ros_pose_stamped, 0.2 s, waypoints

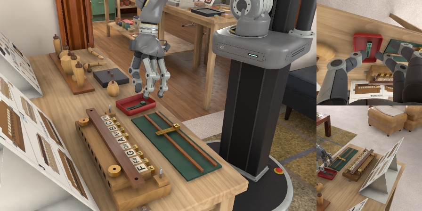R 500 -126 68, 25 9 -96, 8 99 12, 20, tips 0 -19 176, 30 60 178, 0 25 178, -30 61 178. Camera 1088 528 476, -63 -62 -48, -71 71 1
pose: {position: {x: 0.4999, y: -0.1257, z: 0.0678}, orientation: {x: 0.045, y: 0.990, z: 0.053, w: 0.125}}
gripper: {position: 0.0203}
thumb: {thumb_x: 0.0000, thumb_y: -0.0190, thumb_z: 0.1761}
index: {index_x: 0.0303, index_y: 0.0604, index_z: 0.1782}
middle: {middle_x: 0.0000, middle_y: 0.0246, middle_z: 0.1778}
ring: {ring_x: -0.0303, ring_y: 0.0612, ring_z: 0.1782}

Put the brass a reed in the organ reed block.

pose: {position: {x: 0.5041, y: -0.1065, z: 0.0930}, orientation: {x: 0.053, y: 0.989, z: 0.050, w: 0.125}}
gripper: {position: 0.0199}
thumb: {thumb_x: 0.0000, thumb_y: -0.0183, thumb_z: 0.1757}
index: {index_x: 0.0303, index_y: 0.0600, index_z: 0.1782}
middle: {middle_x: 0.0000, middle_y: 0.0242, middle_z: 0.1778}
ring: {ring_x: -0.0303, ring_y: 0.0608, ring_z: 0.1782}
